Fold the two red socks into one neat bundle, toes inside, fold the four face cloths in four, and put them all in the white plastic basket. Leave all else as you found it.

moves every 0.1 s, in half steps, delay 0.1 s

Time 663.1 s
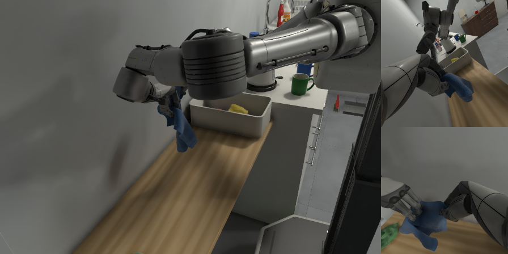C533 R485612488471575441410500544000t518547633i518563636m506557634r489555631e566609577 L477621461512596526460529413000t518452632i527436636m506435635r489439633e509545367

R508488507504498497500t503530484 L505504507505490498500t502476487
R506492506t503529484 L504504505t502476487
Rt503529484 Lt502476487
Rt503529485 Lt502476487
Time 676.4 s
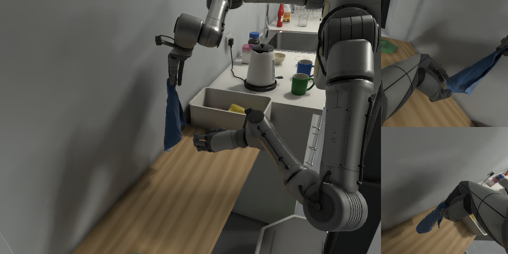C533 R476608495482597487484510598000t518547633i518563636m506557634r489555631e535544551 L501651472450535579584500554028t515472634i524428635m507427635r489427631e573629363

Rt503529485
Rt503529485
Rt503529485
Rt503529485
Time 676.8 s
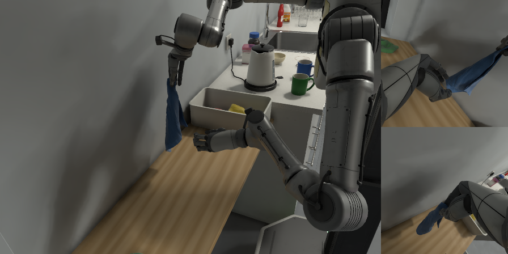C533 R476608495481597487483510598000t518547633i518563636m506557634r489555631e535544551 L501651472450535579584500554028t515472634i524428635m507427635r489427631e573629363

Rt503529485
Rt503529485
Rt503529485
Rt503529485
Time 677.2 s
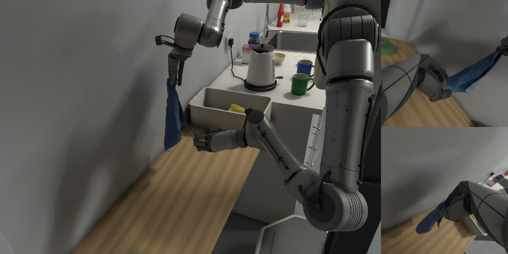C533 R476608495482597487483510598000t518547633i518563636m506557634r489555631e535544551 L501651472450535579584500553028t515472634i524428635m507427635r489427631e573629363

Rt503529485
Rt503529485
Rt503529485
Rt503529485
Rt503529485
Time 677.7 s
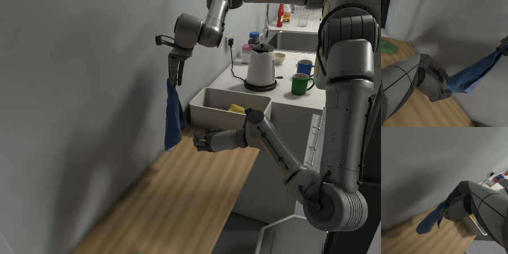C533 R476608495482597487483510598000t518547633i518563636m506557634r489555631e535544551 L501651472450535579584500553028t515472634i524428635m507427635r489427631e573629363

Rt503529485
Rt503529485
Rt503529485
Rt503529485 L500498504501500498500
Rt503529485 L497500510504500497500t500498500r500501500
Rt503529485 L492500514506498494500t500499500r500503500
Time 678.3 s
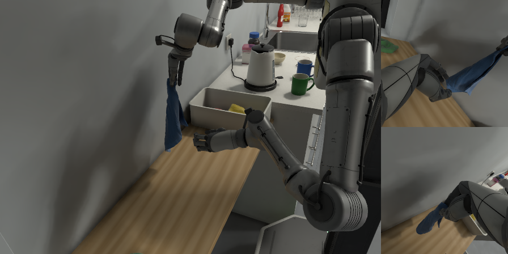C533 R476608495481597487483510598000t518547633i518563636m506557634r489555631e535544551 L501651473450535579584499554028t515472634i524428635m507427635r489427631e572630364

Rt503529485 L489500519505498491500t501493499i500502500m500501500
Rt503529485 L487502525506498489500t500499500i501500500m500500501r500501500
Rt503529485 L483504527508498490500t500499500i500502500m500503500r500501500
Rt503529485 L483502527508498490500t500493498i500504499
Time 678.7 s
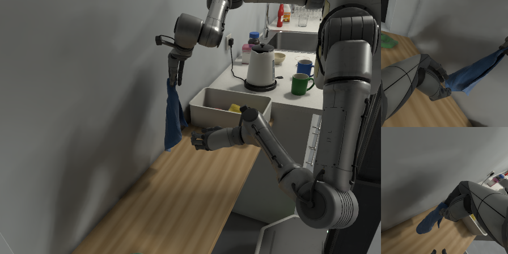C533 R476608495481597487483510598000t518547633i518563636m506557634r489555631e535544551 L498652477451534580583491555024t516468634i525428635m507428635r489429631e568632368

Rt503529485 L486502526505500491500t500501500i500500501m500501500
Rt503529485 L486502526504500493500t499500500i500499500m500501500
Rt503529485 L485500528503500495500t500495499i500503499m500502499
Rt503529485 L485500528502500496500t500501501i500501500m500501500
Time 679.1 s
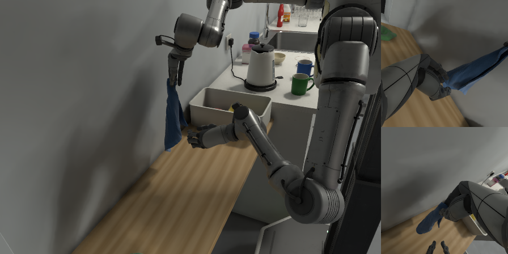C533 R476608495481597487483510598000t518547633i518563636m506557634r489555631e535544551 L494652483452533581582484555021t516467634i525429635m507430635r489430631e563634373

Rt503529485 L485500531
Rt503529485 L486502529
Rt503529485 L485500528
Rt503529485 L485500528t500501500
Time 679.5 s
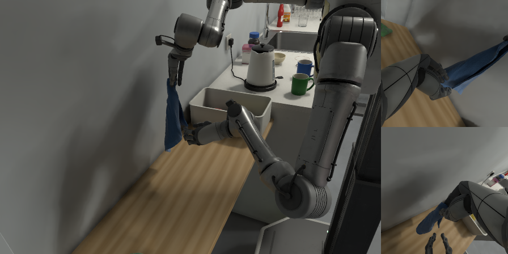C533 R476608495481597487483510598000t518547633i518563636m506557634r489555631e535544551 L491653489453533582582483554021t516468634i525430636m507431635r489430631e559636379

Rt503529485 L486500529
Rt503529485 L489500528
Rt503529485 L489498524
Rt503529485 L492498518
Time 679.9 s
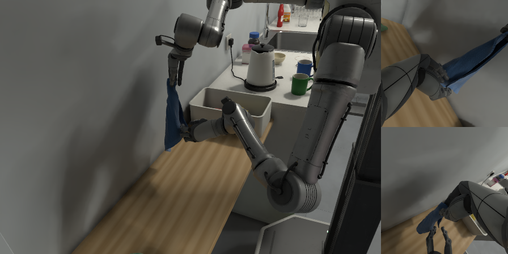C533 R476608495482597487483510598000t518547633i518563636m506557634r489555631e535544551 L487653494453533582582483554022t515468634i525430636m507431635r489430631e556637385

Rt503529485 L495500513
Rt503529485 L497498510
Rt503529485
Rt503529485
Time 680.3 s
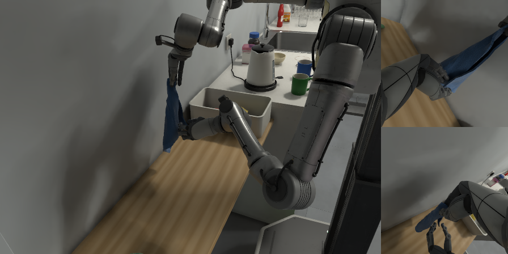C533 R476608495482597487483510598000t518547633i518563636m506557634r489555631e535544551 L486653497453533582582483554022t515468634i525430636m507431635r489430631e555638387

Rt503529485
Rt503529485
Rt503529485
Rt503529485
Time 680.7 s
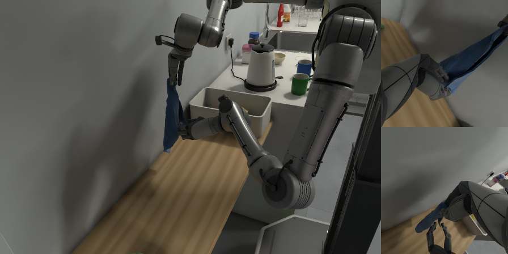C533 R476608495481597487483510598000t518547633i518563636m506557634r489555631e535544551 L486653497453534582582483554022t515468634i525430636m507431635r489430631e555638387

Rt503529485
Rt503529485
Rt503529485
Rt503529485
Rt503529485 L503498504
Rt503529485 L498498508t500499500i500501500m500501500
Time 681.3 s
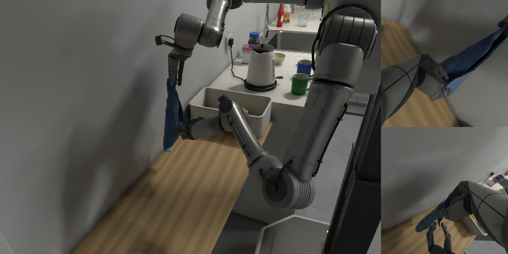C533 R476608495482597487483510598000t518547633i518563636m506557634r489555631e535544551 L486653497453534582582483554022t515468634i525430636m507431635r489430631e555638387

Rt503529485 L496498511t500497500i500502500r500504500
Rt503529485 L495498513t500499500i500501500r500503500
Rt503529485 L495498513t500497500i500503500m500503500r500503500
Rt503529485 L496496511t501493498i500504499m500502499r500505500
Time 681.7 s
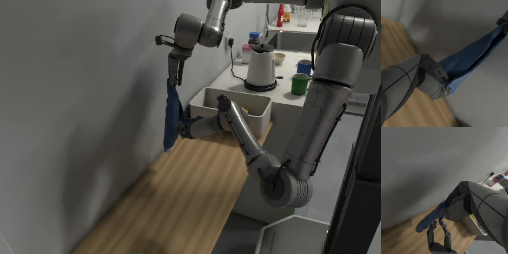C533 R476608495482597487483510598000t518547633i518563636m506557634r489555631e535544551 L484653499453534582582483554019t516467634i525432636m507432635r489433631e553638389

Rt503529485 L498496508t501486496i499508498m500504499
Rt503529485 Lt501483495i499509497m500505498r500504500
Rt503529485 Lt500490497i499506498m500503499r500502500
Rt503529485 Lt500495499m500502500r500502500
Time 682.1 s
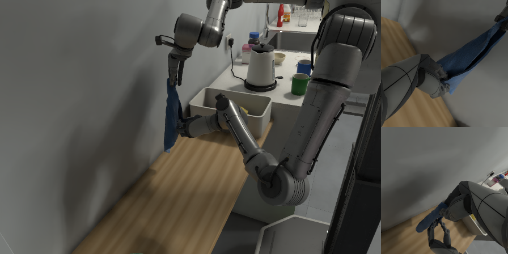C533 R476608495482597487483510598000t518547633i518563636m506557634r489555631e535544551 L483653500453534582582483554001t518455632i524438634m507437634r489438631e553638390

Rt503529485 Lt500489496i499508498m500503500r500502500
Rt503529485 Lt500488495i499508497m500503499
Rt503529485 Lt502479491i498514495m500506498r500502500
Rt503529485 Lt502479490i498515494
Rt503529485 Lt502476489i498516494m499506498
Rt503529485 Lt502476488i498517493m499507497r500501500
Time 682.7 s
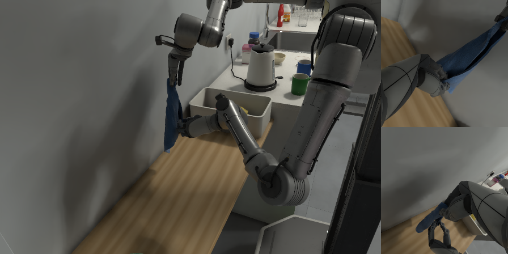C533 R476608495482597487483510598000t518547633i518563636m506557634r489555631e535544551 L483653500453534582582483554000t518453632i525438635m506440634r489441631e553638390

Rt503529485 Lt502475488i497517493r500502500
Rt503529485 Lt502475487i497518493m500507497
Rt503529485 Lt502475487
Rt503529485 Lt503475487m500508497r500501500
Rt503529485 Lt503474487
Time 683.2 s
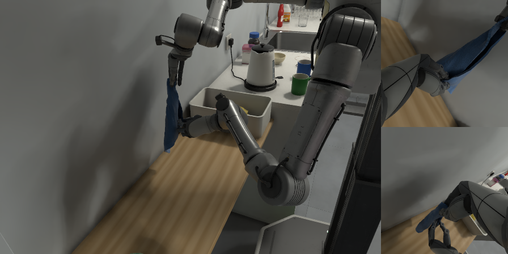C533 R476608495482597487483510598000t518547633i518563636m506557634r489555631e535544551 L483653500453534582582483554000t518453632i527439635m506440634r489443631e553638390

Rt503529485 Lt503474487i495518493r500501500
Rt503529485 Lt503474487r500501500
Rt503529485 Lt503473486i495518492m500508496r500501500
Rt503529485 Lt503473487r500501500
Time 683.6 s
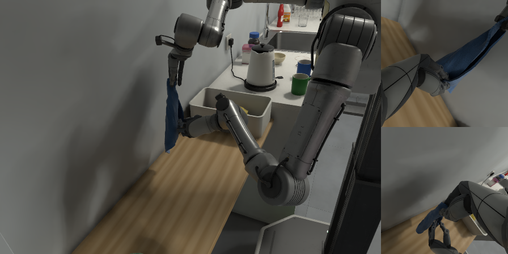C533 R476608495482597487483510598000t518547633i518563636m506557634r489555631e535544551 L483653500453534582582483554000t518453632i525440635m507441634r489444631e553638390

Rt503529485 Lt503473486m499509496
Rt503529485 Lt503473486i497519491
Rt503529485 Lt503473486
Rt503529485 Lt503473486
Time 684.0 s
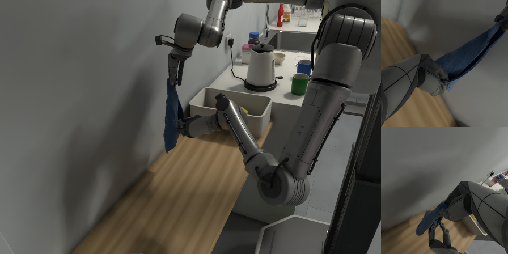C533 R476608495482597487483510598000t518547633i518563636m506557634r489555631e535544551 L483653500453534582582483554000t518453632i527440635m506441634r489445631e553638390

Rt503529485 Lt503473486i495518492
Rt503529485 Lt503473486
Rt503529485 Lt503473486
Rt503529485 Lt503473486r500501500
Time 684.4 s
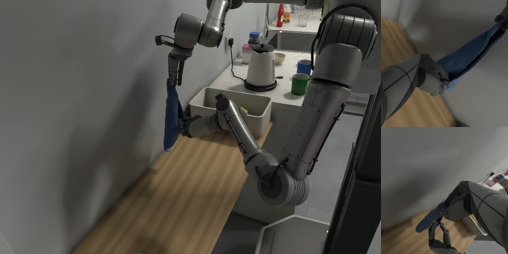C533 R476608495482597487483510598000t518547633i518563636m506557634r489555631e535544551 L483653500453534582582483554000t518453632i526440635m506441634r489445631e553638390

Rt503529485 Lt503473486
Rt503529485 Lt503473486
Rt503529485 Lt503473486
Rt503529485 Lt503473486i495519492
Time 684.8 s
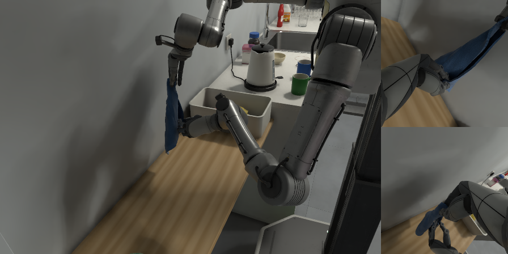C533 R476608495482597487483510598000t518547633i518563636m506557634r489555631e535544551 L483653500453534582582483554000t518453632i526440635m506441634r489446631e553638390

Rt503529485 Lt503473486
Rt503529485 Lt503473486
Rt503529485 Lt503473486
Rt503529485 Lt503473487
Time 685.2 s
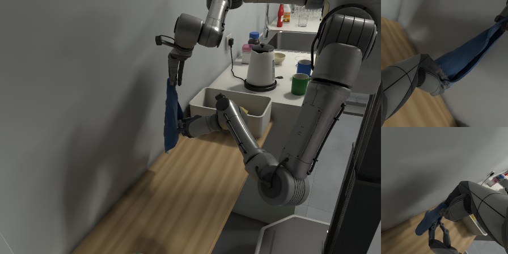C533 R476608495482597487483510598000t518547633i518563636m506557634r489555631e535544551 L483653500453534582582483554000t518453632i523438636m505442634r489446631e553638390

Rt503529485 Lt503473487
Rt503529485 Lt503473486
Rt503529485 Lt503473486
Rt503529485 Lt503473486i499522490
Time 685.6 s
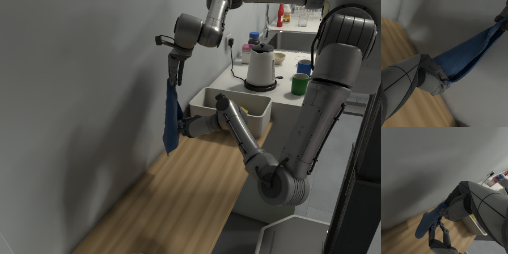C533 R476608495482597487483510598000t518547633i518563636m506557634r489555631e535544551 L483653500453534582582483554000t518452632i523438636m505441634r489446631e553638390

Rt503529485 Lt503473486
Rt503529485 Lt503473486
Rt503529485 Lt503473486i490516493m500510496r500501500
Rt503529485 Lt503473486i490515493
